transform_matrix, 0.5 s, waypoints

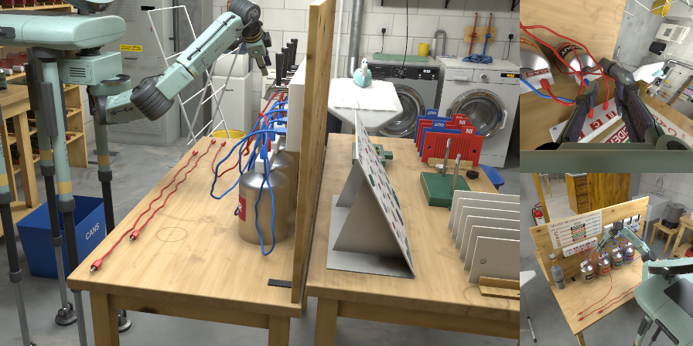R 730 79 1191, 13 67 -73, -21 74 64, 27. Base. Camera 1012 -1553 1458, -16 92 -36, 98 18 3
matrix: -0.968 -0.212 0.132 0.730 -0.070 0.737 0.672 0.079 -0.240 0.642 -0.728 1.191; gripper: 0.027
base: 0.000 0.000 0.000

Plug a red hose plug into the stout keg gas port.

matrix: -0.770 -0.630 0.097 0.590 -0.479 0.673 0.563 0.212 -0.421 0.387 -0.821 1.146
